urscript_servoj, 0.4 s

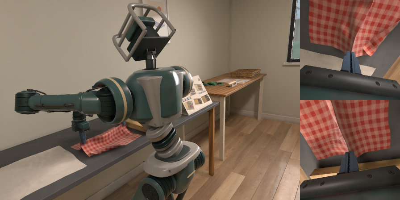R joints 80 36 -92 103 -100 84 -28, 443 -128 868, 1 0 -100, 100 9 1, 2. L joints 96 44 -113 111 -93 71 159, 419 180 869, 0 0 -100, -100 -5 0, 2. Torso joints 382. Base. Camera -569 630 1336, 68 -69 -25, -73 -68 -8
servoj([1.3931, 0.6312, -1.6038, 1.7923, -1.7476, 1.4607, -0.4837]) # right
rq_move(250) # right
servoj([1.6794, 0.7688, -1.9688, 1.9329, -1.6160, 1.2420, 2.7813]) # left
rq_move(250) # left
set_torso([0.382])
set_base([0.000, 0.000, 0.0000])

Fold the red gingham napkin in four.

servoj([1.4883, 0.6854, -1.5337, 1.9267, -1.6361, 1.5726, -0.3768]) # right
rq_move(255) # right
servoj([1.8120, 0.8085, -1.9175, 2.0175, -1.4913, 1.3464, 2.7588]) # left
rq_move(255) # left
set_torso([0.383])
set_base([0.000, 0.000, 0.0001])
